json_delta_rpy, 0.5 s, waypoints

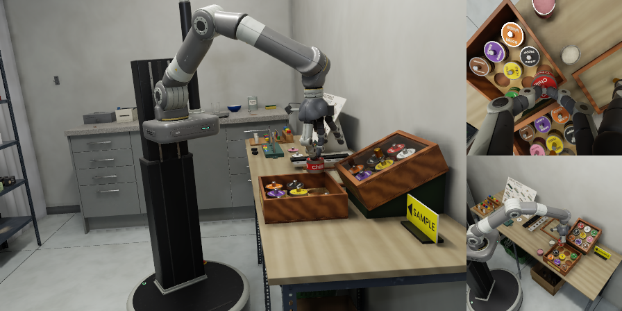R 667 233 155, 0 0 -100, -33 95 0, 6, tips 0 -16 174, 30 126 156, 0 14 177, -30 126 155. Base. Camera 1551 -577 439, -85 48 -23, 51 86 -8

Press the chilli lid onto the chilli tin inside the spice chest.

{"arm": {"position": {"x": 1.0, "y": 1.1, "z": -51.7}, "grip": 0.00, "thumb": {"thumb_x": 0.0, "thumb_y": 26.8, "thumb_z": -13.3}, "index": {"index_x": 0.0, "index_y": 0.3, "index_z": -0.2}, "middle": {"middle_x": 0.0, "middle_y": -41.3, "middle_z": -25.4}, "ring": {"ring_x": 0.0, "ring_y": 0.0, "ring_z": -0.1}}}
